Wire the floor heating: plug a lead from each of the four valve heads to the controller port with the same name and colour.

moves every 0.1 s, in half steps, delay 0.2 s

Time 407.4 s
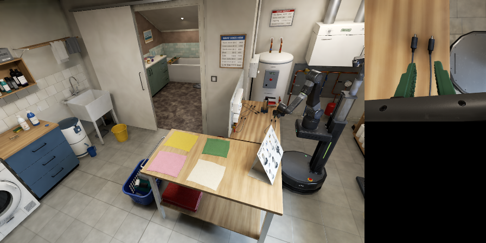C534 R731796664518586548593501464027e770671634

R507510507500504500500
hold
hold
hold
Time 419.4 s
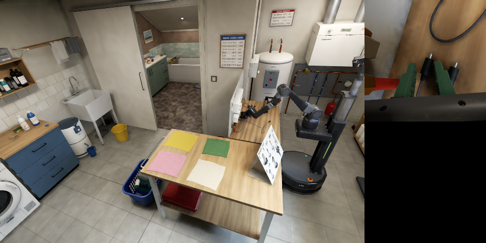C534 R647811702478576561596529498027e726705651

R499504504500500502500
hold
hold
hold
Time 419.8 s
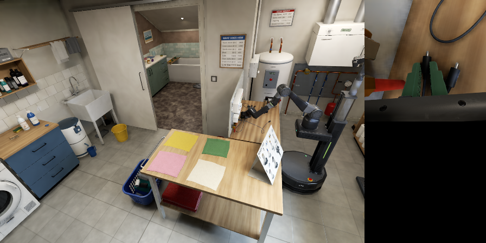C534 R647811702478576561596529498012e726705651

hold
R504488499
R507470495500496500500
R518442477502486498500
R531424454501474494500
R541420430500460490500
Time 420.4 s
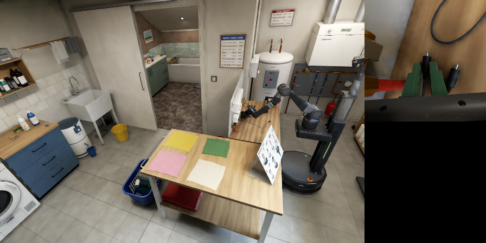C534 R647809702478576561596529499012e727703651

R546426413502450487500
R539434398504442485500
R530440391505438485500
R515442388508436486500
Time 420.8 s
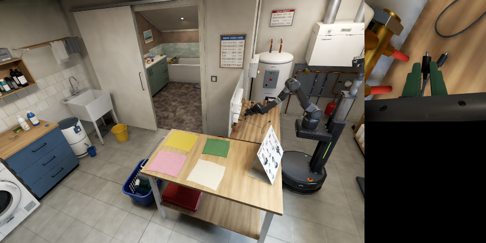C534 R655793688466577554594523526012e742687645

R499442387510434486500
R471444391510436488500
R443448406510442490500
R418458439509450492500
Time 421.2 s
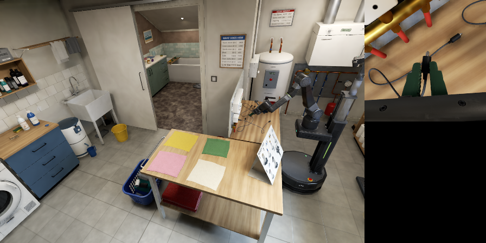C534 R658780664452578540573511567012e757677638

R410470471507460495500
R428484496506474499500
R456492506504486499500
R483496507502494500500
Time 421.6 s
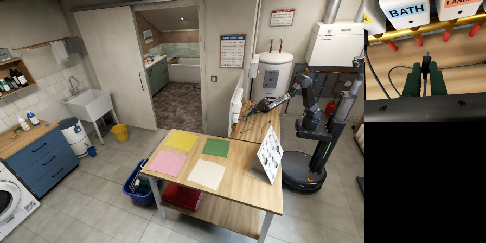C534 R642771650445580526544502590012e754679634

R497496505
R502498502
hold
hold
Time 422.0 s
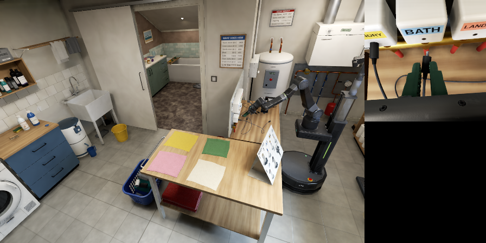C534 R636771651444579523538500592012e750682635

R498498500
R494498499497500496500
R488498500497500494500
R486498502497500494500
R483498505
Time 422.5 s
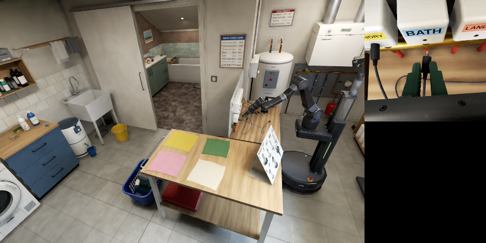C534 R635771650445581523538500592012e748683634

R479498510
R478498512
R478496512
R475494510
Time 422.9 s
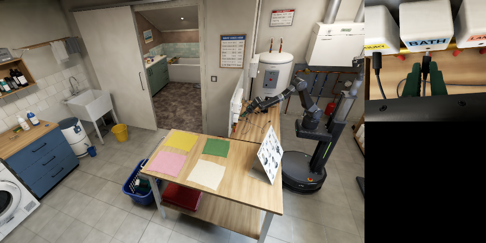C534 R631771651447582522538500592012e745685635

R468494514
hold
hold
R502498502500500500500
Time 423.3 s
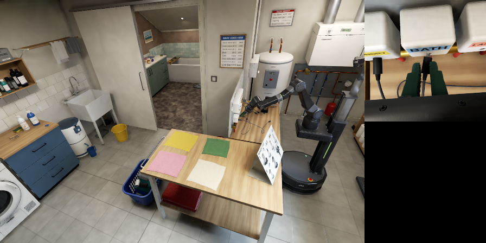C534 R628770652448583521538500592000e743687635

hold
hold
hold
hold
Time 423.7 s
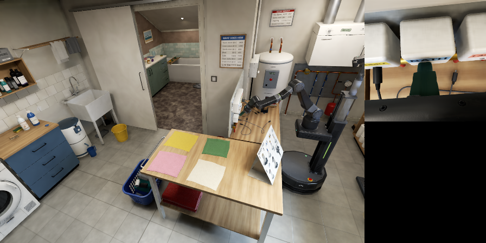C534 R626770653448583522539500592000e742688635

hold
hold
hold
hold
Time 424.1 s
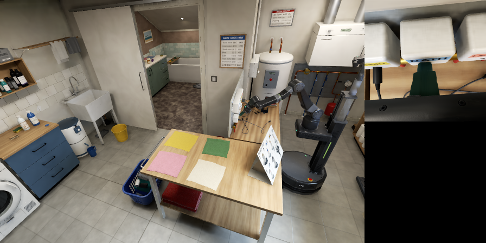C534 R626770653448583522538500592000e742688635

R508490499
R520478499500504500500
R546466508500516502500
R565472523500528502527
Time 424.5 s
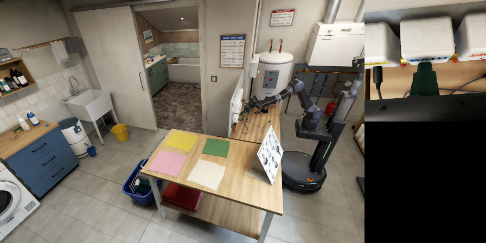C534 R627769653448583522539500592000e742688635

R565512546500542502500
R554556568502552502500
R542582576502560502500
R538584577503562504500
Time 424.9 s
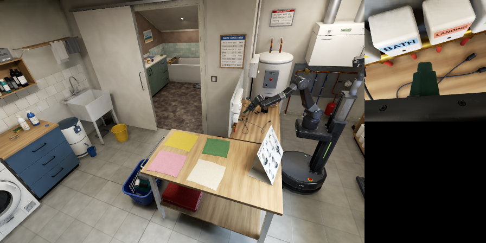C534 R639768660454582534560500580000e749682636

R533586573505562503500
R529586572504560501500
R520582568502550502500
R515574560502540502500
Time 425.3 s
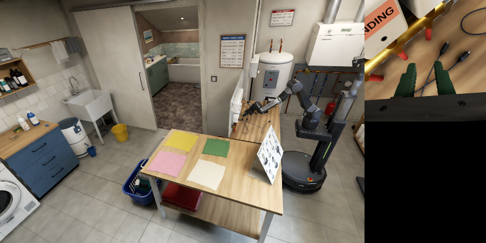C534 R646787676473580553589500546027e740689638

R508552545502526502500
R502532526500514500500
R502514512500506500500
hold
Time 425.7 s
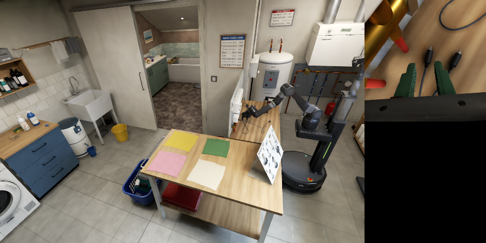C534 R648802688487579560598500520027e728701642

hold
hold
R503508506500506500500
R502520512500512500500
R499530518500512500500
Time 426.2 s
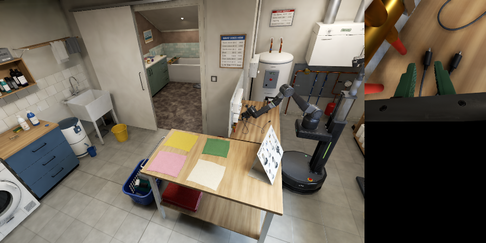C534 R648803688489579560598500518027e727703643

R499532520500508500500
R501528520
R501520518
R502514514
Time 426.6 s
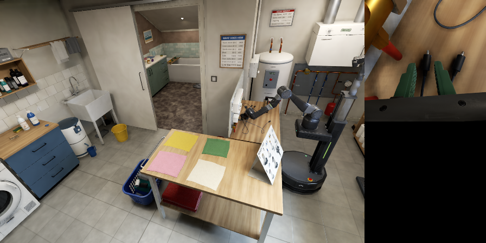C534 R648809692493579561599500512027e724707644

R501508508
hold
hold
R502498500498500500473
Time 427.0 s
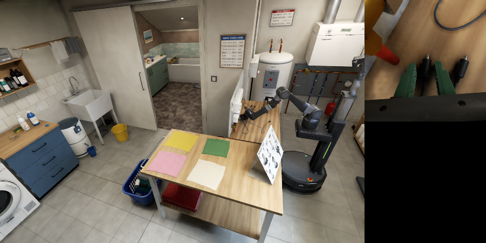C534 R647812694493579561599500512027e722709646

hold
hold
hold
hold
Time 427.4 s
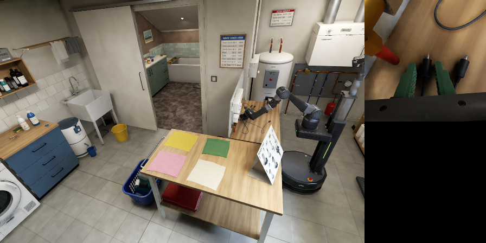C534 R647812694493580560599500512027e722709646

hold
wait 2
R502484500
R501466496500496500500
R501438482500484502500
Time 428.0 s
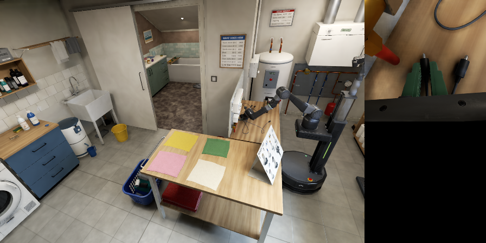C534 R647811694493580560599500512013e723709646

R502416465500470502500
R504408440500454500500
R504414418500442500500
R504424404500436500500
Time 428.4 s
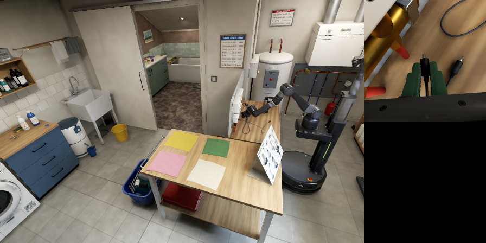C534 R647798689483579558596501528013e729700644

R503434398500434500500
R498438393500434500500
R489440392500436500500
R470448410498446500500
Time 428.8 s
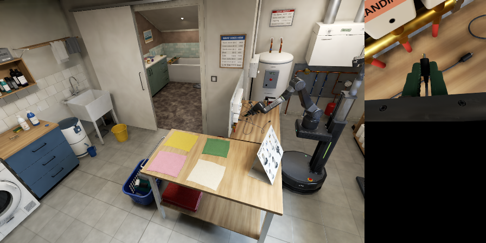C534 R647782668458579544573500569013e745685638

R450458436498456500500
R450474470500472500500
R463488496500484500500
R481496505
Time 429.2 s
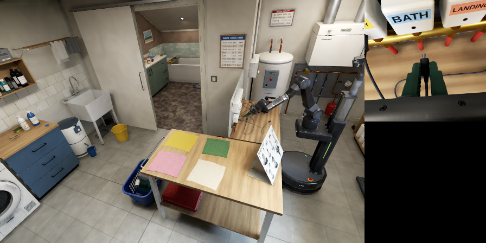C534 R638772650444579525541500591013e751681634

hold
hold
hold
hold
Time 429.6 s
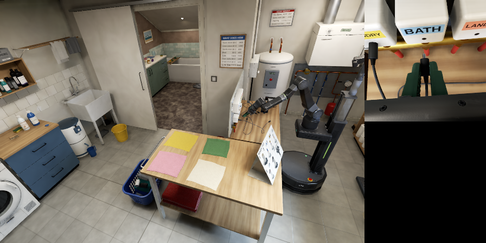C534 R635772651444579523538500592013e749682635

hold
hold
R505498503
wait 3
R491498506
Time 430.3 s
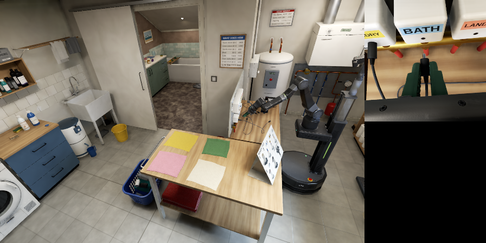C534 R636772651444579523539500592013e750682635

R479496510
R474496513
R476496512
R480498512
R481496509
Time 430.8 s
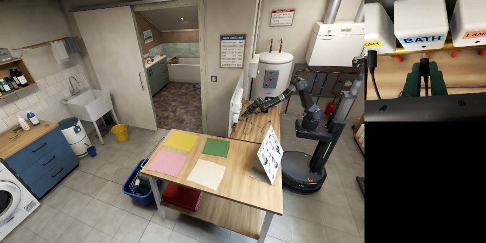C534 R632772653444579523539500592013e747684635

R477496510
R476498512
R477498510501498504500
hold
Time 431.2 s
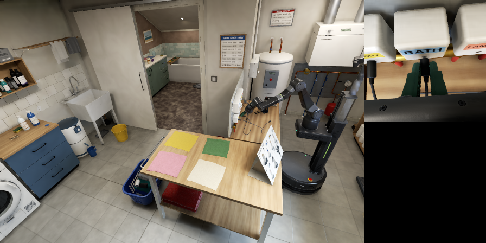C534 R629771654445580523539500592013e744686636

hold
R494496503
R502496502501500506514
R504496501
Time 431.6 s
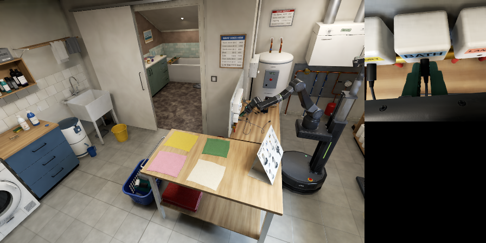C534 R628772654445580523538500592013e743687636

R504496501
hold
hold
hold
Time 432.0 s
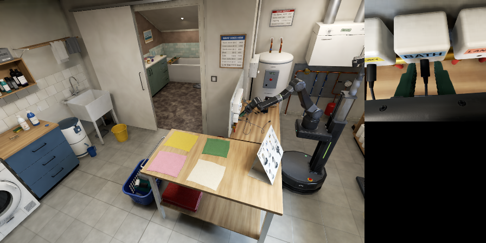C534 R627771655444579523538500592027e744686636

hold
hold
R514488502
R529476505500506500500
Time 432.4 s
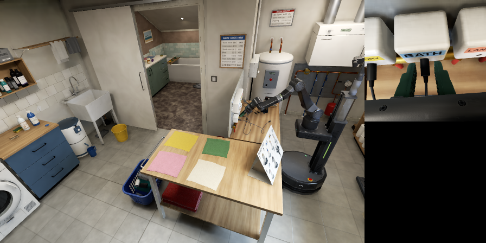C534 R628771654443579523538500592027e744686636

R559464522500522498500
R580462543500542498500
R589480570498558498500
R584506589497570496500
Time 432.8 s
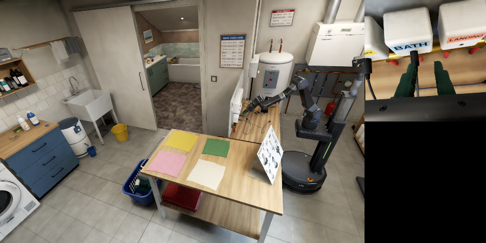C534 R639765659448580532553500585027e752680636

R577524594497574496500
R570532589497576496500
R561540585498576498500
R552554578498576498500
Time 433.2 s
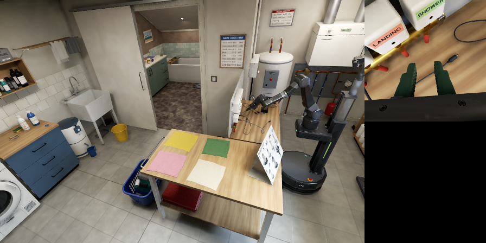C534 R655769677472581551588501547027e752680640

R533574563498576498500
R514592546496574499500
R498602523496566499500
R490600504498556500500
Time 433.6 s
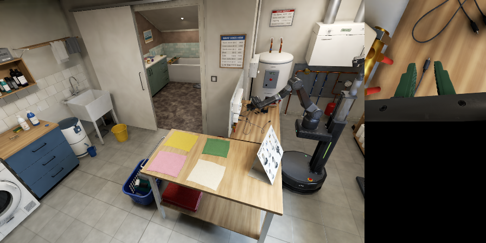C534 R662781690500583556600500500027e743686643

R488576492500538500500
R492546491500520500500
R499518494498508502500
R502504500
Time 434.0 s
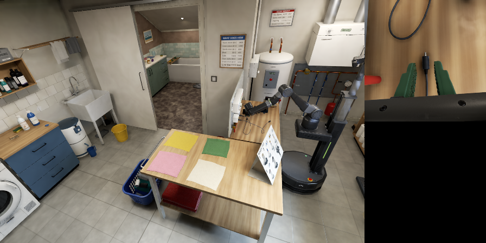C534 R660800691520583552594500465027e727703645

R502500502500500500500
hold
hold
R502508502
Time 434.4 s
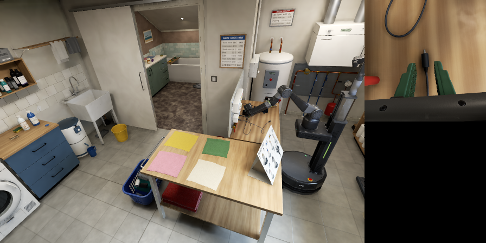C534 R660802690520584551593500463027e725706645

R505522503
R506532509
R508532513
R509528515
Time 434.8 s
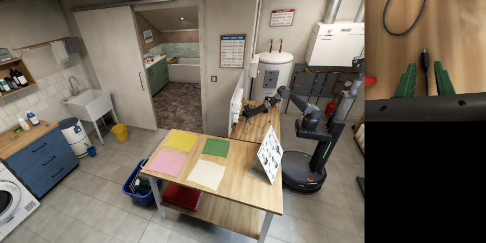C534 R660805691520584551593500463027e724707645

R508524513
R508516511
R505508507
hold
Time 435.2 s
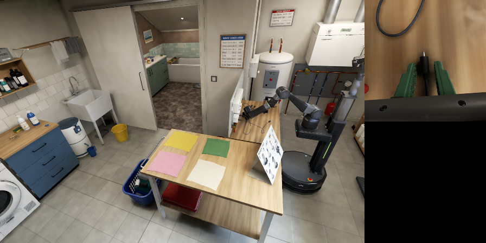C534 R661812694520584551593500463027e722710647

hold
R502498500500502500473
hold
hold
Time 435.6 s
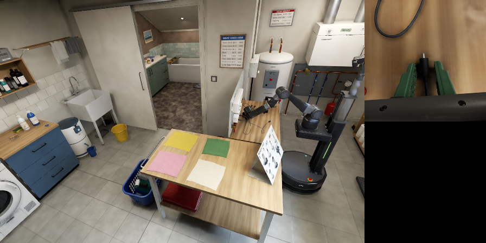C534 R661812694520584551593500463027e722710647

hold
hold
hold
hold
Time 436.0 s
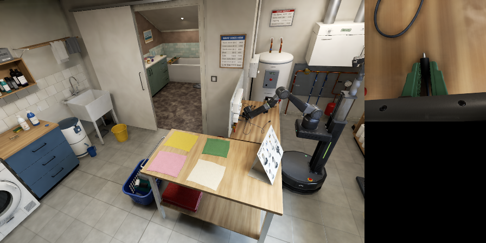C534 R661812694521584551593500462013e722710647

hold
R502482500
R504462499500498502500
R505430495500490502500
R508402490500480500500
R511382482500472498500
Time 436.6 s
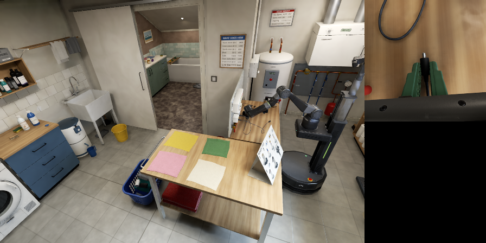C534 R662805694519584551594501465013e726705647

R514374475500464500500
R510374462500456500500
R504380451500452500500
R492390432500448500500
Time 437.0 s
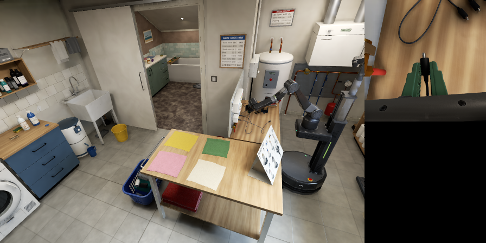C534 R663782689507584554599501486013e737692644

R482398418500446500500
R474406407500444500500
R469414402500442500500
R466420398500442500500
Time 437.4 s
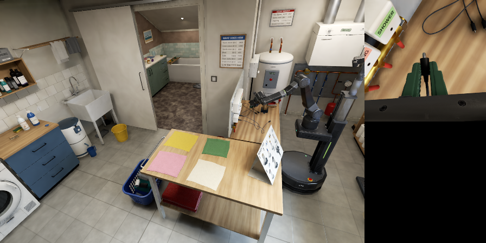C534 R660756671483584552595500531013e756678637

R462424395500442500500
R455432390500444500500
R446444388498448500500
R434458390498450500500
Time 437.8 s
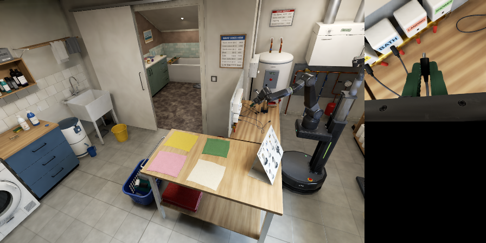C534 R652742651465583543577500564013e762675633

R425468395500454502500
R415478417500462502500
R411484442498470500500
R428490470498480500500
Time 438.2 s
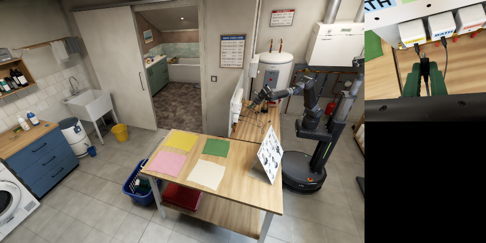C534 R637734628453583528550499587013e757678626

R454494490498488502500
R482494499
R496496503
hold
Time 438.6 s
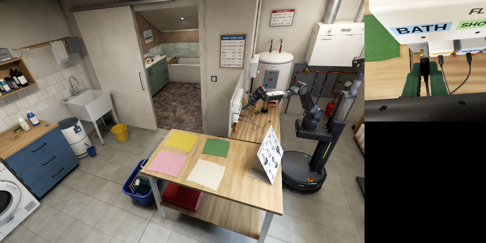C534 R623732622449584521538500592013e744688622

hold
R501498504
R493498507
R484498511
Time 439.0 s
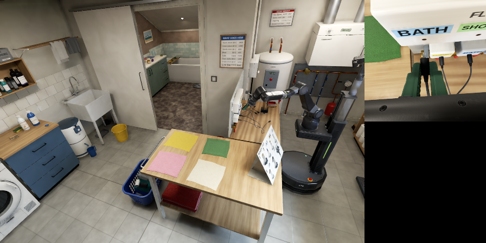C534 R623732622449584521538500592013e744689622

R478498512
R480498512
R482496511
R483496509
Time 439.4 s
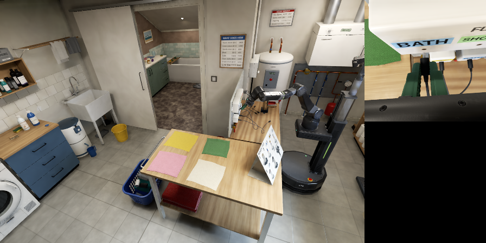C534 R618732624449584521538500592013e740692622

R479496510
R477496510
R477498510
hold
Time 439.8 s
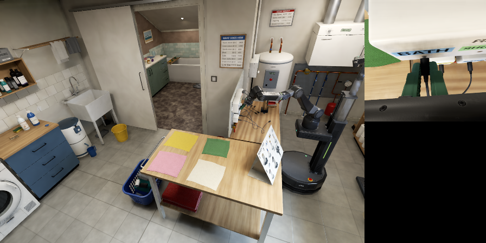C534 R616732625451585521538500592013e734698622

hold
R494498503
R502498500501498506514
hold
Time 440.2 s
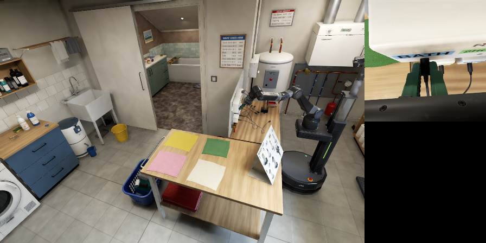C534 R616732625451585520538500592013e734699622

R502498502501500504500
hold
hold
R504496501
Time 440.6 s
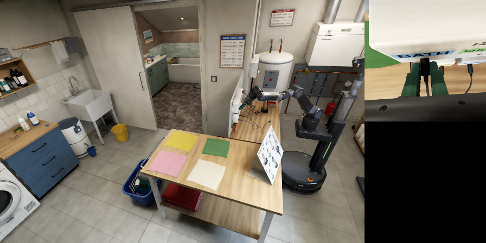C534 R616732625450584521538500592024e736696622

hold
hold
hold
hold
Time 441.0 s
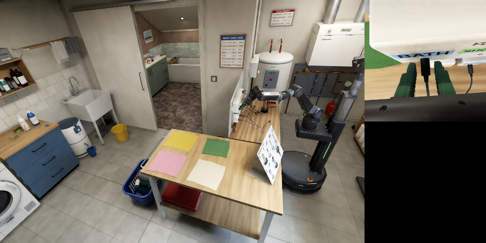C534 R616732625449584521538500592027e736695622

R514486502
R528476507
R552472532500506500500
R573484560500514500500
R580506588500522502500
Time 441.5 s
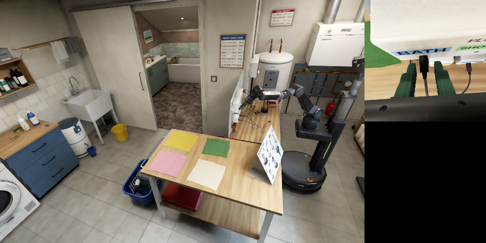C534 R618730625449583521538500592027e739693623

R579528602500530500500
R572544609500536500500
R568550612502538500500
R566552612502542500500
